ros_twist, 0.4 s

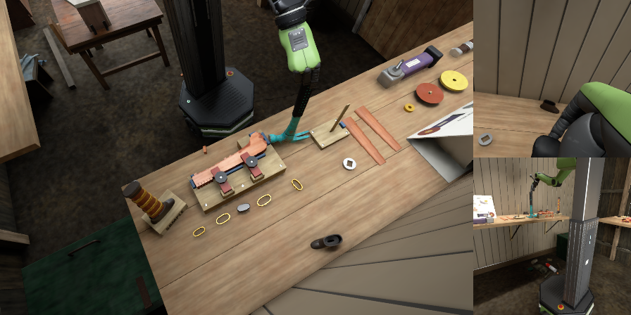R 728 -224 1140, 16 25 -95, 84 -54 0, 12, tips 15 26 125, 15 62 126, 7 45 63, -10 43 56. Base. Camera 943 -649 1623, -33 28 -90, 66 75 -1

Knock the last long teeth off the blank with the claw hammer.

twist: {linear: {x: 0.001, y: 0.000, z: -0.018}, angular: {x: 0.00, y: 0.00, z: 0.00}}
gripper: {position: 0.000}
thumb: {thumb_x: 0.000, thumb_y: 0.000, thumb_z: 0.000}
index: {index_x: 0.000, index_y: 0.000, index_z: 0.000}
middle: {middle_x: 0.000, middle_y: 0.000, middle_z: 0.000}
ring: {ring_x: 0.000, ring_y: 0.000, ring_z: 0.000}
cmd_vel: {linear: {x: 0.000, y: 0.000}, angular: {z: 0.000}}
